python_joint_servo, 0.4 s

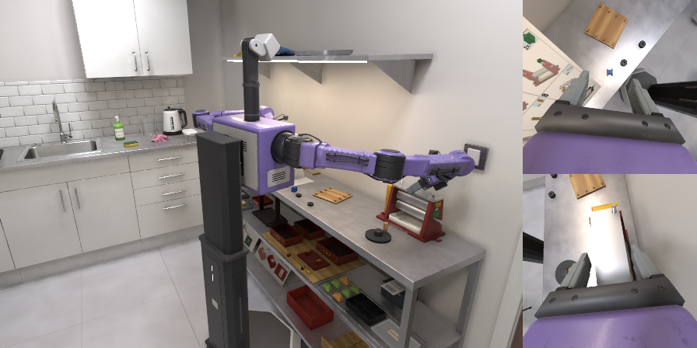R joints 86 69 86 62 107 100 -125, 549 -437 177, 12 69 -71, 99 -17 0, 73. L joints 104 89 81 129 90 74 -53, 424 231 233, 21 -54 -82, -93 -36 0, 72. Torso joints 824. Base. Camera -701 -1053 691, 57 75 -33, 80 -61 -2
right.servo_j([1.496, 1.213, 1.507, 1.080, 1.862, 1.746, -2.178])
right.gripper.move(0.073)
left.servo_j([1.808, 1.548, 1.412, 2.247, 1.579, 1.293, -0.931])
left.gripper.move(0.072)
torso.move(0.824)
base.move(0.000, 0.000, 0.000)

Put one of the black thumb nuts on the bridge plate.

right.servo_j([1.610, 1.310, 1.508, 1.471, 1.719, 1.680, -1.904])
left.servo_j([1.808, 1.548, 1.412, 2.246, 1.579, 1.293, -0.932])
